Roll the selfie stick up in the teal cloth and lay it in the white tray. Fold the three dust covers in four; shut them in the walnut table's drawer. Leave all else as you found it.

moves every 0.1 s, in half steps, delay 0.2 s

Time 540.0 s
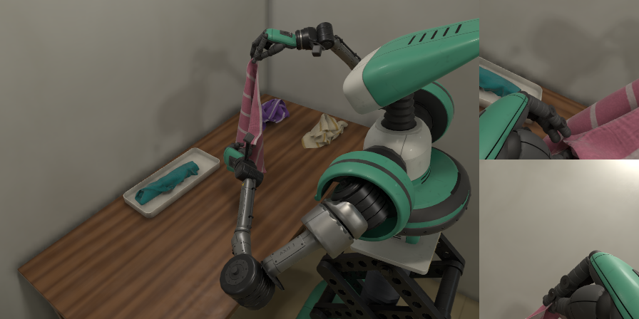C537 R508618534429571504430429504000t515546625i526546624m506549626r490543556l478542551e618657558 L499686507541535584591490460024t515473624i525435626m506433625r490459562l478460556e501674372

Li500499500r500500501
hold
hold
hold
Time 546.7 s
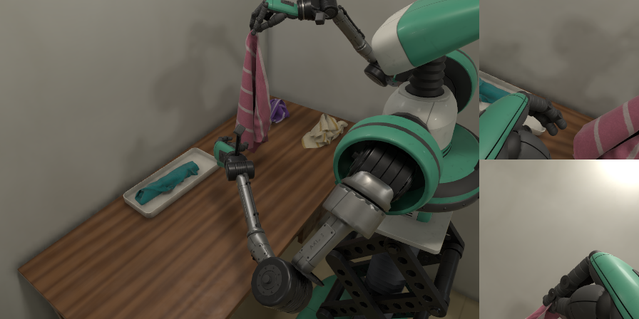C537 R508595534429571504429429504000t515546625i526546624m506549626r490543556l478542551e616638553 L493670493541535584591490460040t515481624i524426625m506426625r490460566l479461559e518661361

hold
hold
hold
hold
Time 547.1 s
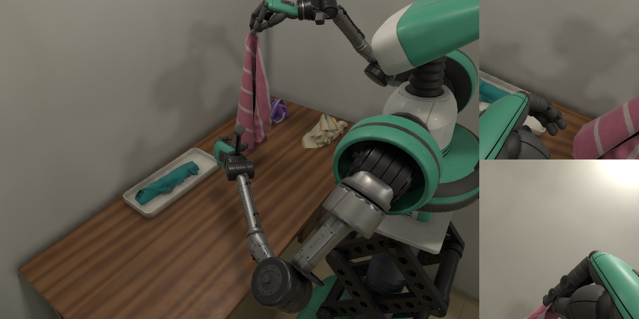C537 R508595534429571504429429504000t515546625i526546624m506549626r490543556l478542551e616638553 L493670493541535584591490460040t515481624i524426625m506426625r490460566l479461559e518661361

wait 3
R497498496498506499500 L501500494502494501500
R492498493498510499500 L499502486501490503500
R490500490498516499500 L498502478501486503500
R487500486496520500500 L499502474501480503500
R486498483494524499500 L497504469503478504500
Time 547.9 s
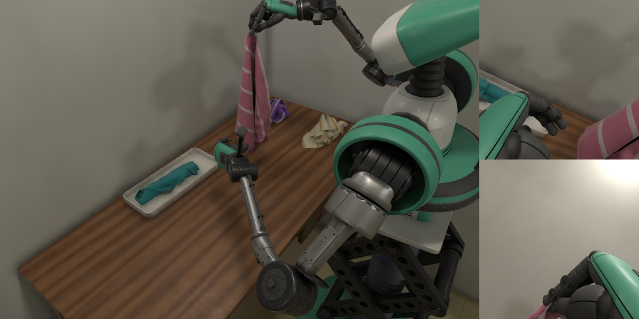C537 R507595534430571507429430508000t515546625i526547624m506549626r490543556l478542551e614638552 L492670491536535586593491464040t515481624i524426625m506426625r490460566l479461559e520662360

R486498485495526497500 L497504469502476505500
R484498484497526498500 L497504469502476505500
R484500484496524500500 L497504469503476504500
R484500484496524500500 L497504469503476504500
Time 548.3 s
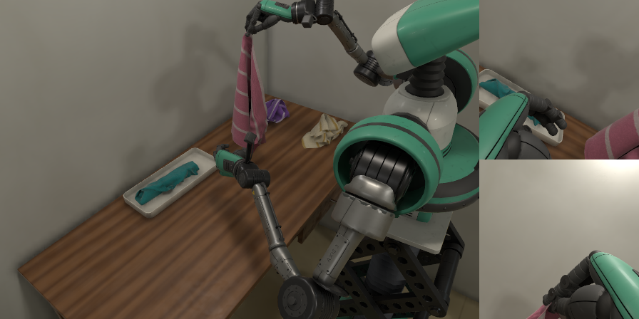C537 R504595531433572516431431524000t515545625i526547625m506549626r490543556l478542551e606637551 L491671484520535591598495481040t515481624i524426625m506426625r490460566l479461559e531669357

R485498487494526499500 L497504469500476504500
R485498487495526497500 L499504469500476504500
R484500484497524498500 L498504471503476504500e563524510
R484500484496524500500 L500504479503476504500
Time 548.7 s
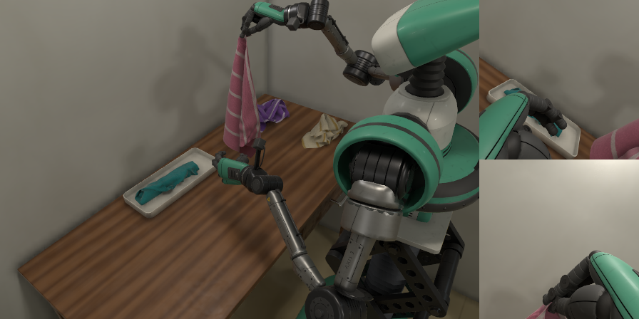C537 R501595528437574525437433539000t516545625i527548625m506549626r490543556l478542551e596635548 L490672477502535594600498498040t515481624i524426625m506426625r490460566l479461559e545675356

R483498486494526499500 L501504487501476503500
R485498487494526499500 L505504496502476501500
R486500485497526498500 L507506504500476500500
R484500484497524498500 L508506511500476500500
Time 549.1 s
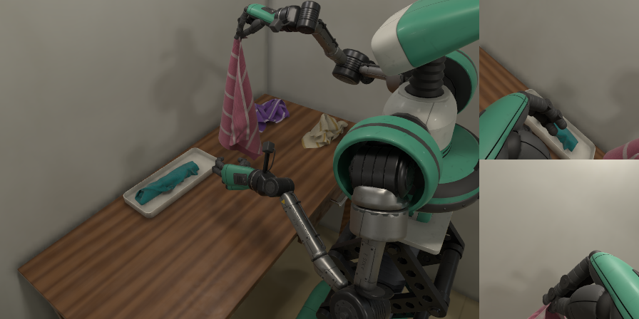C537 R497596526444576533445436553000t516546625i527548625m506548626r490543556l478542551e586631543 L489673473484534593599500516040t515481624i524426625m506426625r490460566l479461559e559681361

R483498486496524500500 L509506512500476500500e544514552
R483498486494526499500 L509506512500476500500e526508540
R483498486495526497500 L507504513500476500500e516506537
R483498486497524498500e468470468 L507504513500476500500e510506535
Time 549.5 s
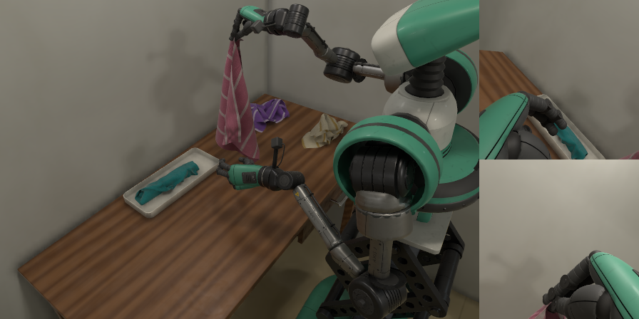C537 R494596523451578540456438565000t516546625i527548625m506548626r490543556l478542551e577627536 L490674475468534588594500534040t515481624i524426625m506426625r490460566l479461559e572685372

R481496480497522501500e479446481 L508506511500476500500e503506531
R477492464502510501500e504384505 L506504510500482500500e496506523
R486496483500508500500e538330522 L505500507500488500500e496504516
R505502516494518499500e545358514 L504502505500490500500e495502513
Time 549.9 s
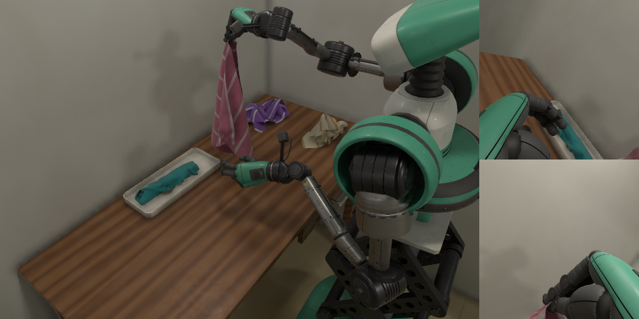C537 R489596519459579545466441573000t516546625i527548625m506547626r490543556l478542551e570619530 L491675477453534581586500550040t515481624i524426625m506426625r490460566l479461559e574687379

R509500521491518500500e519432495 L504502505500490500500e493502512
R498500503494512499500e493480484 L503502506500490500500e493502512
R490502494495512497500 L502504508500488500500e495502518
R487500490497514498500 L501502507500488500500e492502518
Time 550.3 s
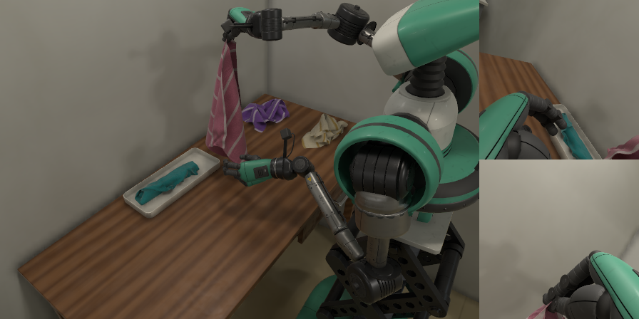C537 R489596519464580547474443578000t516546625i527548625m506547626r490543556l478542551e576592532 L492676478446534577582500557040t515481624i524426625m506426625r490460566l479461559e573687383

R493498492497510501500 L503502504500492500500e488502509
L502500501500496500500e486502501
R501498498
hold
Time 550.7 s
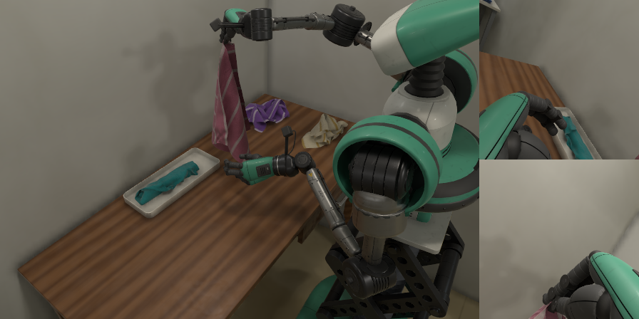C537 R487596518468582548480445581000t516546625i527548625m506547625r490543556l478542551e572591527 L492676479441534573578500563040t515481624i524426625m506426625r490460566l479461559e571688386

hold
hold
hold
hold
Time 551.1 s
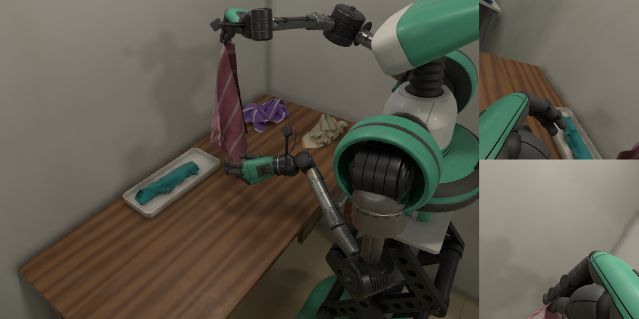C537 R487596518468582548480445581000t516546625i527548625m506547625r490543556l478542551e572591527 L492676479441534573578500563040t515481624i524426625m506426625r490460566l479461559e570688386

hold
hold
hold
hold
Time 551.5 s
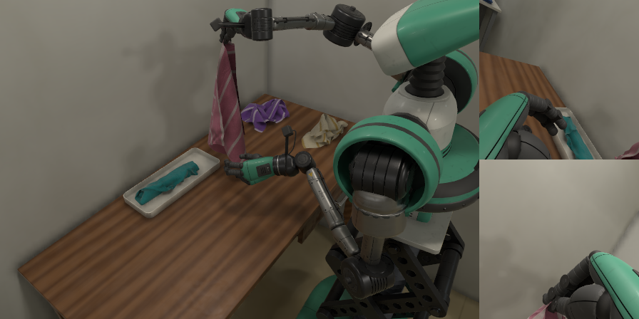C537 R487596518468582548480445581000t516546625i527548625m506547625r490543556l478542551e572591527 L492676479441534573578500563040t515481624i524426625m506426625r490460566l479461559e570688386

hold
hold
hold
hold
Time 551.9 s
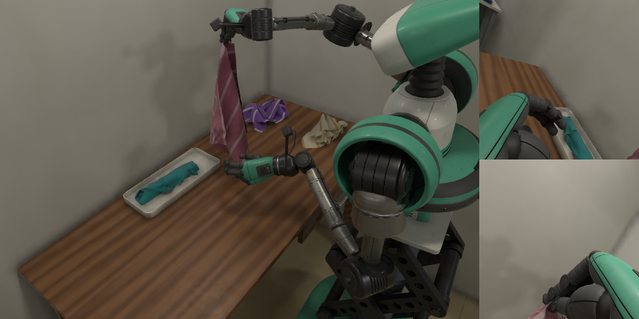C537 R487596518468582548480445581000t516546625i527548625m506547625r490543556l478542551e572591527 L492676479441534573578500563040t515481624i524426625m506426625r490460566l479461559e570688386

hold
hold
hold
hold
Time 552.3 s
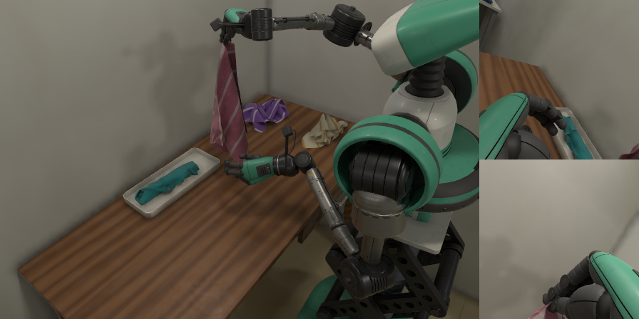C537 R487596518468582548480445581000t516546625i527548625m506547625r490543556l478542551e572591527 L492676479441534573578500563040t515481624i524426625m506426625r490460566l479461559e570688386

hold
hold
hold
hold
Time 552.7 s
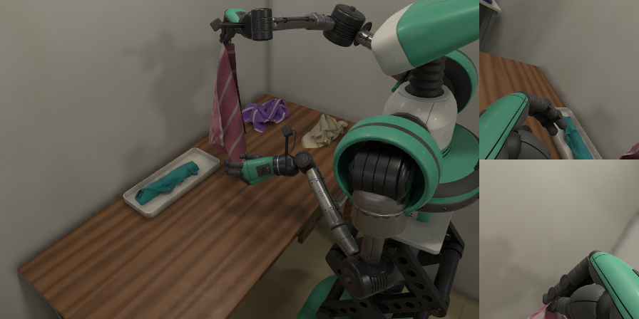C537 R487596518468582548480445581000t516546625i527548625m506547625r490543556l478542551e572591527 L492676479441534573578500563040t515481624i524426625m506426625r490460566l479461559e570688386

hold
hold
hold
hold
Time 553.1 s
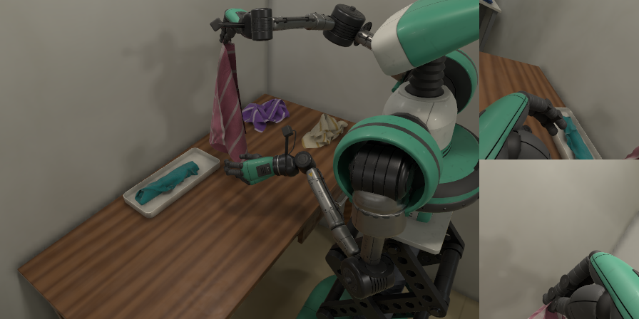C537 R487596518468582548480445581000t516546625i527548625m506547625r490543556l478542551e572591527 L492676479441534573578500563040t515481624i524426625m506426625r490460566l479461559e570688386

hold
hold
hold
hold
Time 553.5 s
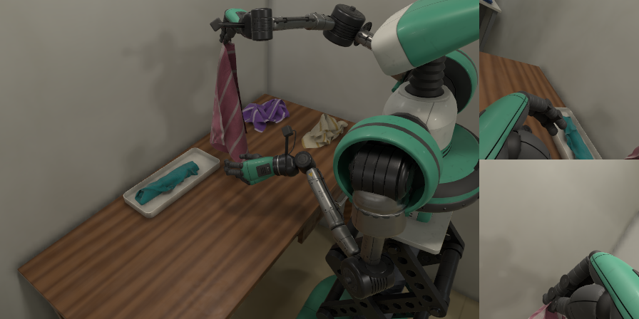C537 R487596518468582548480445581000t516546625i527548625m506547625r490543556l478542551e572591527 L492676479441534573578500563040t515481624i524426625m506426625r490460566l479461559e570688386

hold
hold
L499498506502502501500t500497500i500502500m500503500e487500499
L496498516503504502500t500495500i500504500m500504500e471500498
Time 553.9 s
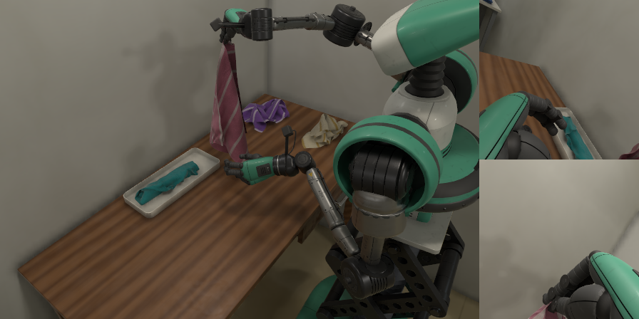C537 R487596518468582548480445581000t516546625i527548625m506547625r490543556l478542551e572591527 L492676479441534573578500563040t515481624i524426625m506426625r490460566l479461559e570688386

L492498526507508504500i500504500m500504500e458500497
L490498531509510505500t500496500i500504500m500504500e447500496
Re501494498 L488498534508510507500t500495499i500502500e445498499
L486496538508512507500t500499500m500501500e458496506
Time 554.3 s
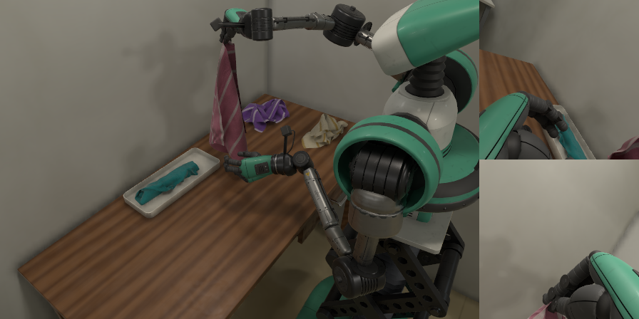C537 R487596518468582548480445581000t516546625i527548625m506547625r490543556l478542551e572591527 L491676483443530577580500560032t515476624i524430625m506430625r490460566l479461559e565688385

L486496538509512505500t500494499i500503500m500503499r500500499e472496509
L489498535509512505500t501486497i499507499m500507498r500500497l500500498
L492498530508510507500t500499500i500501500m500501500r499500500l500500501
L493498524506508506500t500506501i500498500m500497501r500500501l500500501
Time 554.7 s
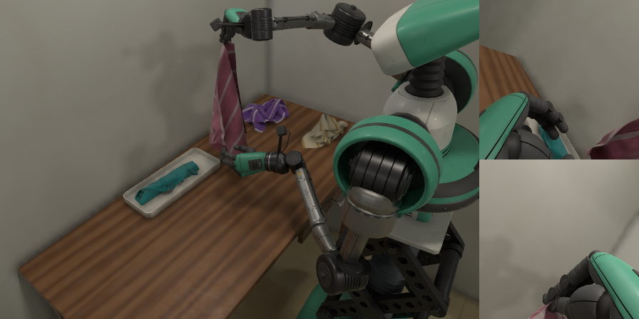C537 R487596518468582548480445581000t516546625i527548625m506547625r490543556l478542551e572591527 L488675492448522583585500553024t515471624i524433625m506433624r490460565l479461559e555687387

L494498515
L496498507502502501500
hold
hold
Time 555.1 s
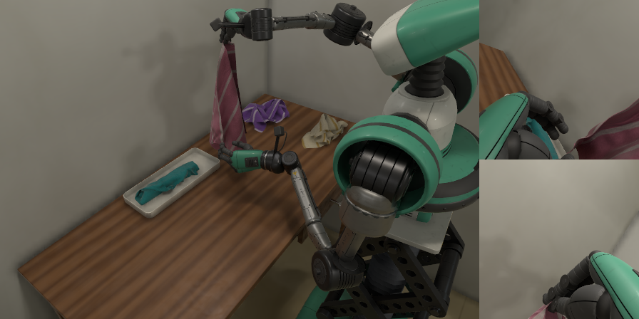C537 R487596518468582548480445581000t516546625i527548625m506547625r490543556l478542551e572591527 L487675496452517586587500549026t515473624i523432625m506432625r490460566l479461560e553687389

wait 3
L498500503
L493500508
L491500511
L488502514
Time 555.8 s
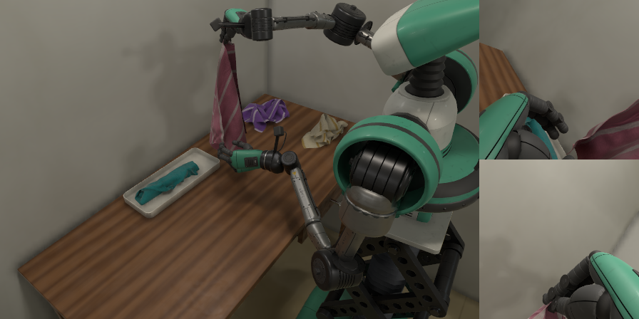C537 R487596518468582548480445581000t516546625i527548625m506547625r490543556l478542551e572591527 L486675497452517586587500548028t515474624i523432625m506432625r490460566l479461560e552687389

L484502516
L482500515
L482500515
L480500514
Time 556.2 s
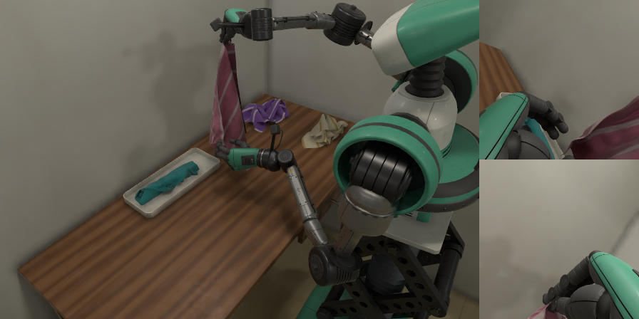C537 R487596518468582548480445581000t516546625i527548625m506547625r490543556l478542551e572591527 L484675500452517586587500548028t515474624i523432625m506432625r490460566l479461560e551687392

L480500514
L481500513e483496514
L485500510e485496510
L487500507e491496508
